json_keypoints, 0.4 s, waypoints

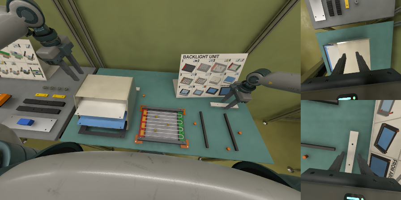R 532 -484 24, -1 0 -100, 100 0 -1, 53. L 475 419 267, 0 1 -100, 100 1 0, 40. Base. Head 6 57. Camera 124 7 636, 54 5 -84, 10 -100 0
{"right": {"points": [532.7, -483.9, 144.2, 495.3, -483.9, 24.5, 568.0, -483.6, 23.9]}, "left": {"points": [475.0, 418.4, 386.9, 504.8, 419.2, 266.9, 445.0, 418.8, 266.9]}, "base": [0.0, 0.0, 0.000], "head": [0.099, 0.999]}

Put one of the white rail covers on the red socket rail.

{"right": {"points": [532.3, -483.7, 135.3, 495.3, -483.7, 15.5, 568.0, -483.4, 15.1]}, "left": {"points": [474.5, 418.4, 387.0, 504.2, 419.2, 267.0, 444.5, 418.8, 267.1]}, "base": [0.2, 0.0, 0.000], "head": [0.097, 0.997]}
